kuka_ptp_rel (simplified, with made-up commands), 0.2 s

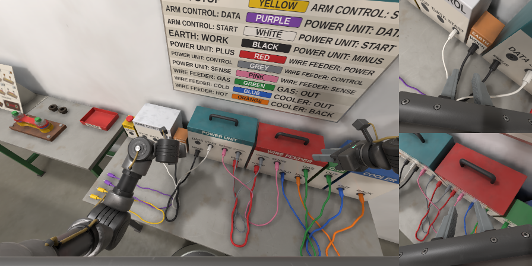R joints 66 88 -82 129 -42 -15 93, 434 -413 315, 51 28 -82, 47 -88 0, 34. L joints 20 2 -21 99 -73 -94 101, 529 111 169, 49 5 -87, 13 -99 1, 27. Torso joints 930. Base. Head 0 51. Camera 125 -1 819, 62 0 -78, 0 -100 0

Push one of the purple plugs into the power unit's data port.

R: PTP_REL {A1 -0.16, A2 0.15, A3 -0.13, A4 -0.13, A5 0.36, A6 0.12, A7 -0.31}
L: PTP_REL {A1 -2.33, A2 3.81, A3 0.78, A4 2.19, A5 6.68, A6 -1.20, A7 0.54}
